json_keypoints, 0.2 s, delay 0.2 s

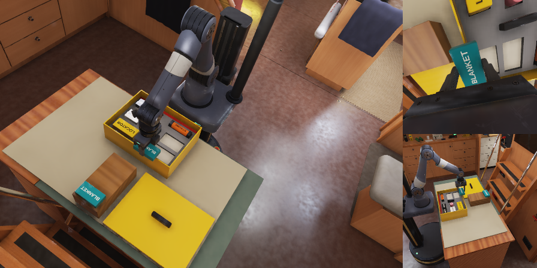R 474 9 163, 0 0 -100, -100 0 0, 54. Base. Camera 985 354 1191, -56 -16 -81, -52 83 19
{"arm": {"points": [474.1, 9.5, 283.2, 511.0, 9.1, 163.2, 436.7, 9.3, 163.3]}, "base": [0.0, 0.0, 0.000]}

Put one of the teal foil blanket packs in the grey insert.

{"arm": {"points": [380.1, 38.8, 266.4, 413.2, 38.7, 146.1, 345.6, 38.9, 146.6]}}
